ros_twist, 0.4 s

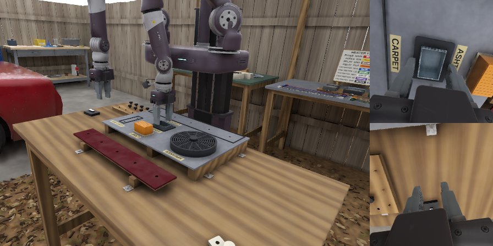R 298 -279 131, 0 0 -100, 99 10 0, 34. L 215 36 83, 0 0 -100, 100 1 0, 55. Base. Camera 834 717 413, -70 -63 -35, -68 73 5

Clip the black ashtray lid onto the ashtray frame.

right_twist: {linear: {x: 0.125, y: -0.149, z: -0.030}, angular: {x: -0.13, y: 0.08, z: 0.00}}
right_gripper: {position: 0.034}
left_twist: {linear: {x: 0.090, y: 0.115, z: 0.090}, angular: {x: -0.01, y: 0.00, z: -0.45}}
left_gripper: {position: 0.055}
cmd_vel: {linear: {x: 0.000, y: 0.000}, angular: {z: 0.000}}
